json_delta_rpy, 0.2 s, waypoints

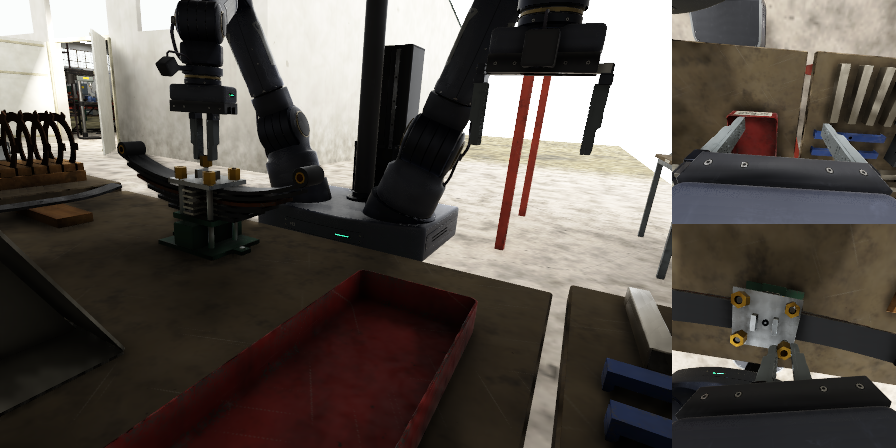R 392 -121 164, 0 0 -100, 28 -96 0, 18. L 377 423 233, 0 0 -100, 0 100 0, 110. Base. Camera 914 484 258, -82 -49 -28, -53 85 5

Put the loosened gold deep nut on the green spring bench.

{"right": {"position": {"x": -5.4, "y": 6.3, "z": 15.4}, "rotation": {"roll": 0.0, "pitch": 0.1, "yaw": -12.7}, "grip": 0.11}, "left": {"position": {"x": 0.0, "y": -0.1, "z": 0.1}}}
